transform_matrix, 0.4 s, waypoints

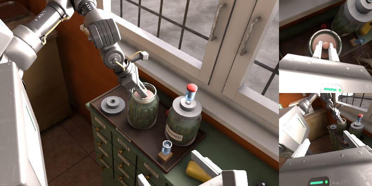R 380 -226 383, -7 94 -32, 100 7 0, 110. L 520 199 165, 53 -17 -83, -30 -95 0, 21. Camera 214 -415 803, 31 66 -69, 92 -39 5
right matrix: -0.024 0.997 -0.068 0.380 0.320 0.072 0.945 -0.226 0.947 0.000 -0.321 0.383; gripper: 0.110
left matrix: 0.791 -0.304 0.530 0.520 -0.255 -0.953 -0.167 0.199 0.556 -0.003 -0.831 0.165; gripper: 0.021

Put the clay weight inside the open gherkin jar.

right matrix: -0.024 0.997 -0.068 0.379 0.320 0.072 0.945 -0.226 0.947 0.001 -0.321 0.383
left matrix: 0.790 -0.305 0.532 0.520 -0.255 -0.952 -0.167 0.198 0.557 -0.004 -0.830 0.160; gripper: 0.012
